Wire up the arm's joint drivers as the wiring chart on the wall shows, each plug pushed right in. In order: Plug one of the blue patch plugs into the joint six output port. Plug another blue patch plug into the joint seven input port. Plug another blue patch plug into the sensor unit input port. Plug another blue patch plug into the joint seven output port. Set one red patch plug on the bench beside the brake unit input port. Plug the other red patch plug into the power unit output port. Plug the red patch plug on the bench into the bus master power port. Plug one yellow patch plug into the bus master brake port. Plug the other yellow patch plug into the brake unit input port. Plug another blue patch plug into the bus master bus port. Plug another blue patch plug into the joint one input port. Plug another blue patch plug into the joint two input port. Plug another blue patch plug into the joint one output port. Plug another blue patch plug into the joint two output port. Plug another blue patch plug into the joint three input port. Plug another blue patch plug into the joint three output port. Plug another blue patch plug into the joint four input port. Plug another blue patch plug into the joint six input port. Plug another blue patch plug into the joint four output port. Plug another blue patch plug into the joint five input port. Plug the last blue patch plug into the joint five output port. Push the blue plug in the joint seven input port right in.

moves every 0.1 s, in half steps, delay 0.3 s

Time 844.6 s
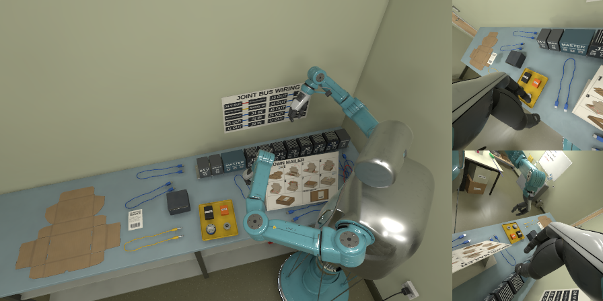C551 R579747497499600502418500443016t515525625i515569625m506544575e651743503 L525789431534594493592465480016t515475624i515431625m507457574e519742357

R554564528508488506500e597466478 L503502500503504510500
R543556523507490505500e575460480 L500502500501504508500
R537552521507492505500e548492480 L501502498501504508500
R539560525508490506500e534546473 L503500500503504510500
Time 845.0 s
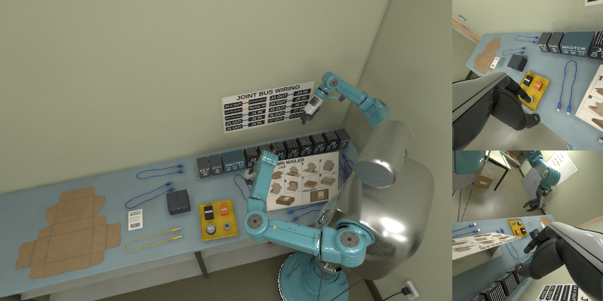C551 R595758502493599509422500438016t515525625i515569625m506544575e675743500 L526789431528596494593471477016t515475624i515431625m507457574e519742357

R551574531507488507500 L503500500504506512500
R562584537509488509500 L503502500505506513500
R566588539510488507500 L503502500505506513500
R565588533510486507500 L503502500504506512500
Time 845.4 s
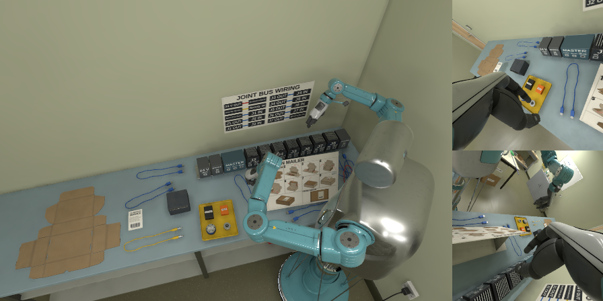C551 R603770507487598514427500432016t515525625i515569625m506544575e687743496 L526789431521598495594478474016t515475624i515431625m507457574e519742356

R561586528508486506500 L503502500504506512500
R555586519507490505500 L503502500502504511500
R549584507505492503500 L503502500501502508500
R543582494503494502500 L503500500501502506500
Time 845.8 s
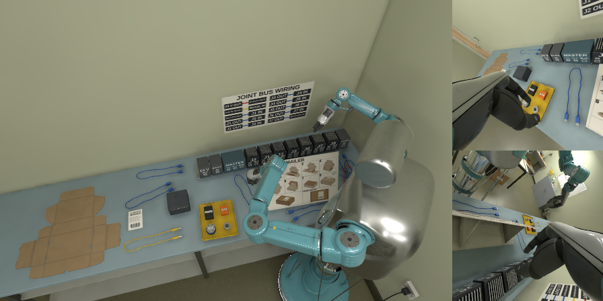C551 R616788515478596518434499425016t515525625i515569625m506544575e693759485 L526789431511599497594488469016t515475624i515431625m507457574e519742355

R540580484502496501500 L500500500502502504500
R538580478501498498500 L500500500
R535578475501498498500
R536578477 L500500500500502503500
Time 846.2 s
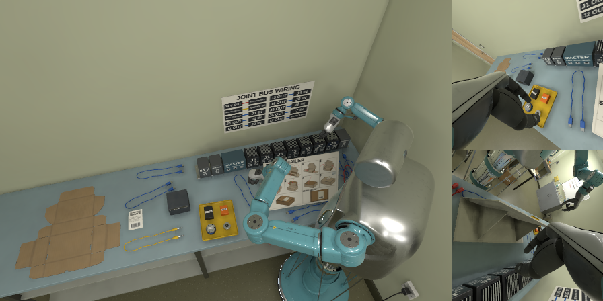C551 R626806517473594520439499421016t515525625i515569625m506544575e697767477 L526790431505600498594495467016t515475624i515431625m507457574e519742355

R536578477498498499500
R535578475498496499500 L500500500
R535578475 L500500500502500501500
R536578477501498498500 L501502498500500503500
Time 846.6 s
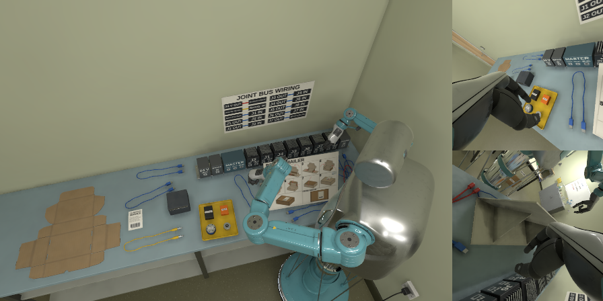C551 R634823513473594520441500420016t515525625i515569625m506544575e699773468 L526790431503600499594497466016t515475624i515431625m507457574e519743355

R536576477501498498500 L503502500500502503500
R533570477500498500500
R528562481500498500500
R520548485
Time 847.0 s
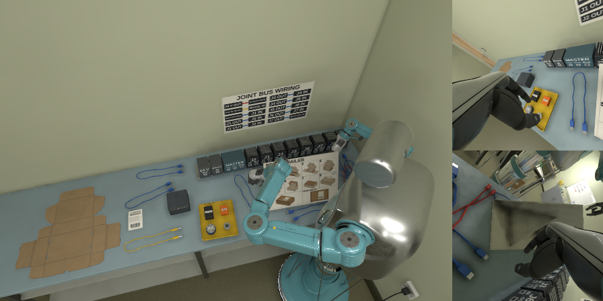C551 R642840507473594519442500418016t515525625i515569625m506544575e700777462 L526790430501600500594499465016t515475624i515431625m507457574e519743355

R515534489 L500500500502500501500
R509520494
R504508498500498500500
hold
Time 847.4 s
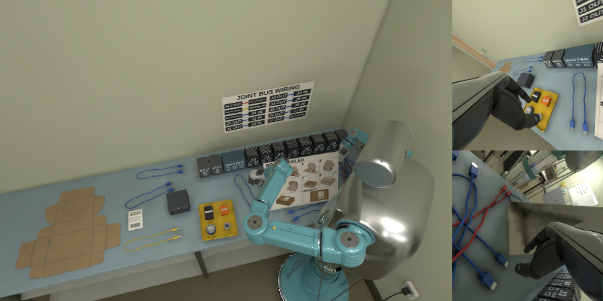C551 R648853503472594519443500418016t515525625i515569625m506544575e699780458 L526790431501600500593499464016t515475624i515431625m507457574e519743355

R500498500
hold
R500504500
R497514500
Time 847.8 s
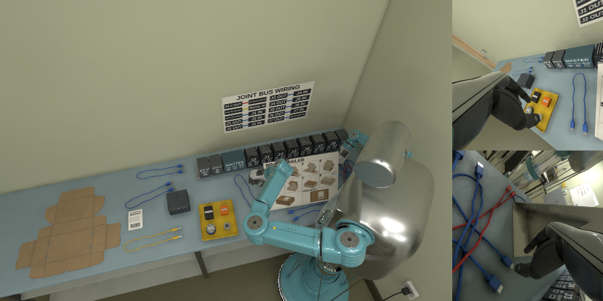C551 R649856502472594518444500417016t515525625i515569625m506544575e698780458 L526790431500600501593500464016t515475624i515431625m507457574e519743355

R496526499500496500500
R496538499501494498500
R496542499501494498500
R496540499
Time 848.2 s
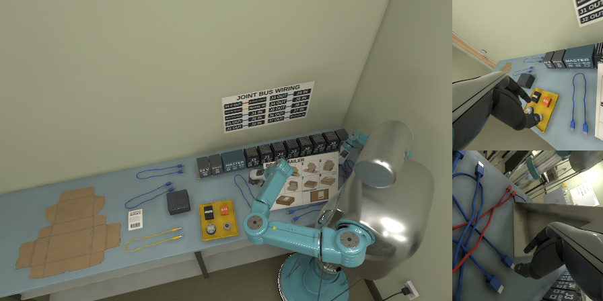C551 R649857502472594518444500417016t515525625i515569625m506544575e697781458 L526790431500600501593500464016t515475624i515431625m507457574e519743355

R497532500500498500500
R497526500
R500520500
R500514500
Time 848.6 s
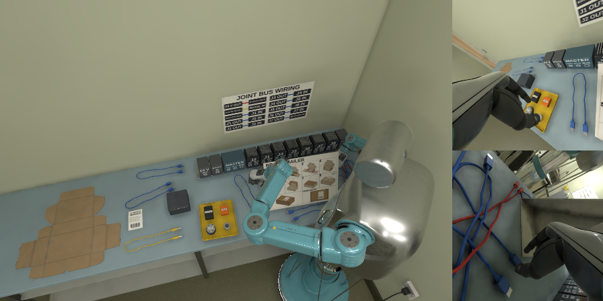C551 R648865502472594518447500415016t515525625i515569625m506544575e692784460 L526790431500600501593500464016t515475624i515431625m507457574e519743355

R500506500
hold
Rt500499499
hold
